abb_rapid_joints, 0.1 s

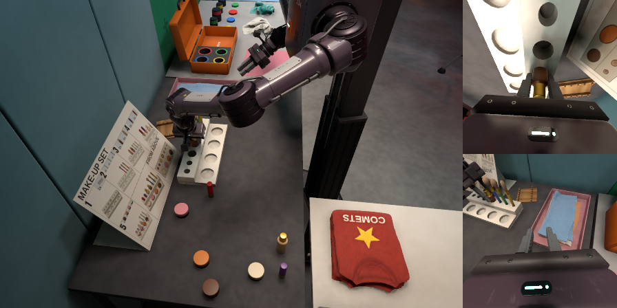R joints 28 86 -131 136 71 -13 -141, 258 -269 169, 81 14 -57, 17 -99 -1, 26. L joints 73 20 -106 70 -51 10 36, 491 16 68, -10 -37 -92, 97 -26 -1, 31. Torso joints 831. Base. Camera 442 918 963, -7 -67 -74, -99 14 -3
T_ROB_R: MoveAbsJ [27.9,85.7,-130.8,136.4,71.2,-12.8,-140.7], vmax, fine, tool0;
T_ROB_R: g_MoveTo 26.5;
T_ROB_L: MoveAbsJ [72.7,20.2,-106.1,70.4,-50.8,10.4,35.9], vmax, fine, tool0;
T_ROB_L: g_MoveTo 31.2;
Set_torso [831.5];
Set_base [0.0,0.0,0.0];

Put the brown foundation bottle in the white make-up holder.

T_ROB_L: MoveAbsJ [72.8,20.1,-106.2,70.4,-51.0,10.2,36.0], vmax, fine, tool0;
T_ROB_L: g_MoveTo 44.2;
Set_base [-0.1,0.1,0.0];
